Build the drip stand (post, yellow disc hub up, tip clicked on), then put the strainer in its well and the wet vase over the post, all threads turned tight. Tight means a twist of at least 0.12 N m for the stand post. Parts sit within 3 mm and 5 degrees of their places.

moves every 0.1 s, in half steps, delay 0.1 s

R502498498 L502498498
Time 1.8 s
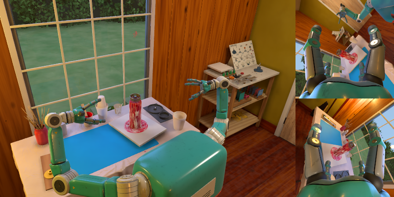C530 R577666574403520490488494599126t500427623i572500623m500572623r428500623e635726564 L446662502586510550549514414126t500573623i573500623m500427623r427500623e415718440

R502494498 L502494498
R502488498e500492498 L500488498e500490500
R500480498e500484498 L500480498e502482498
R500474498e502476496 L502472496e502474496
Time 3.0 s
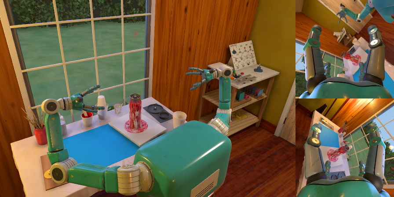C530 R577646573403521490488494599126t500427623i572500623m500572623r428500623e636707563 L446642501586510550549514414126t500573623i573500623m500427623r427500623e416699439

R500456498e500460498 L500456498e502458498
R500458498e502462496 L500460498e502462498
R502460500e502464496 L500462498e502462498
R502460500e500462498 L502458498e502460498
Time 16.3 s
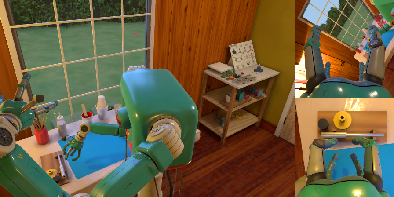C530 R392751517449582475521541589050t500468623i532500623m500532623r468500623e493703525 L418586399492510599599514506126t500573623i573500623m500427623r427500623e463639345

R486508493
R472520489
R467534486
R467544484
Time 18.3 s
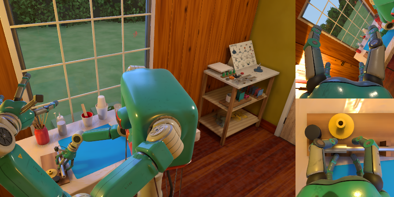C530 R381766511448582475521541589050t500468623i532500623m500532623r468500623e479702525 L417586399493510599599514506126t500573623i573500623m500427623r427500623e463639345

Rt500505500
Rt500505500i495500500m500495500r505500500
Rt500505500i495500500m500495500r505500500
Rt500505500i495500500m500495500r505500500
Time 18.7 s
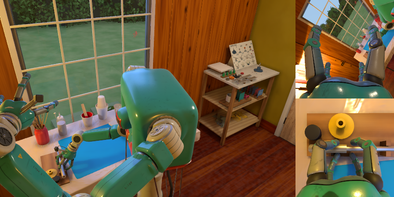C530 R381766511449582475521541589039t500474623i527500623m500527623r473500623e479702525 L417586399493510599599514506126t500573623i573500623m500427623r427500623e463639345

Rt500499500i495500500m500495500r505500500
Rt500499500i495500500m500495500r505500500
Ri495500500m500495500r501500500
Ri495500500m500495500r499500500
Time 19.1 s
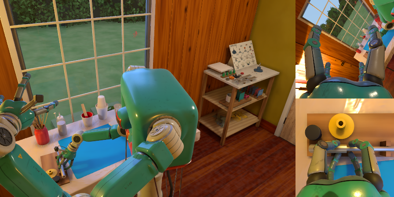C530 R381766511448582475521541589033t500475624i521500623m500521623r478500623e479702525 L418586399493510599599514506126t500573623i573500623m500427623r427500623e463639345

Ri495500500m500495500
Ri495500500m500495500
Ri500500499m500495500
Rm500495500
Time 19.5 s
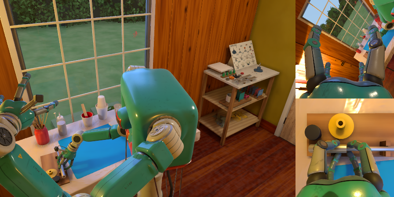C530 R381765511448582475521541589028t500475624i517500624m500516623r477500624e479702525 L417586399493510599599514506126t500573623i573500623m500427623r427500623e463639345

Rt500505498i493500497m500494497r507500498
Rt500511496i483500493m500486492r515500494
Rt500514494i480500490m500483489r519500491
Ri482500491r516500492
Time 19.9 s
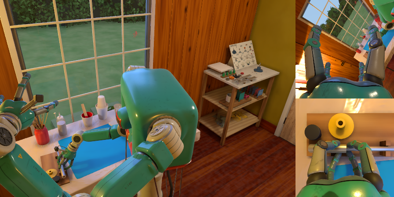C530 R381766511448582475521541589023t500477623i516500623m500513623r479500623e479702525 L417586399493510599599514506126t500573623i573500623m500427623r427500623e463639345

Rt500511495
Rm500485491
hold
hold
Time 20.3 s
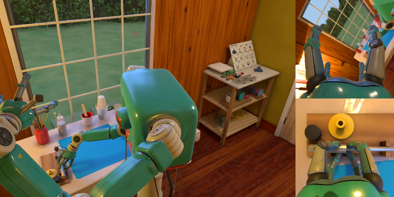C530 R381766511448582475521541589021t500478622i515500623m500513622r480500622e479702525 L417586399493510599599514506126t500573623i573500623m500427623r427500623e463639345

R502488500
R502476500
R500456500
R500436500
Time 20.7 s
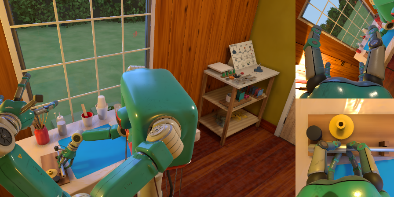C530 R381764511449582475521541589021t500478622i515500623m500513622r480500622e480702524 L417586399493510599599514506126t500573623i573500623m500427623r427500623e463639345

R502418500t500511495i482500490m500484491r516500492
R502406500t500513494i479500488m500482489r519501491
R500400500t500515493i477501486m500480487r521501489e500500494
R500400500m500479486r522501488e492500498
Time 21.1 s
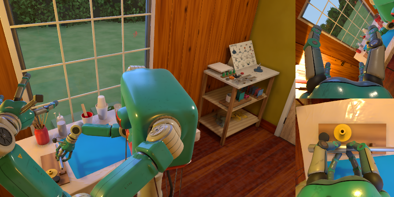C530 R381747511448582475521541589021t500478622i514500622m500513622r480500622e482702522 L417586399493510599599514506126t500573623i573500623m500427623r427500623e463639345

R502416502i477501486r522501488
R502438500i477501486r522501488
R500466500
R500486500
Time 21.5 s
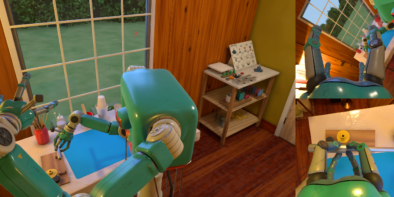C530 R381729511448582475521541589020t500479622i514500622m500512622r481500622e480701521 L417586399493510599599514506126t500573623i573500623m500427623r427500623e463639345

hold
hold
hold
Re501502516
Rt500515493i477501485m500479487r522501488e501504526
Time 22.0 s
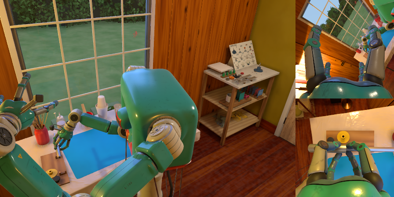C530 R381728511449582475521541589020t500479622i514500622m500512622r481500622e480701521 L417586399493510599599514506126t500573623i573500623m500427623r427500623e463639345

Ri477501485r522501488
R502498500i477501485r522501488
Ri477501485r522501488
Ri477501485r522501488
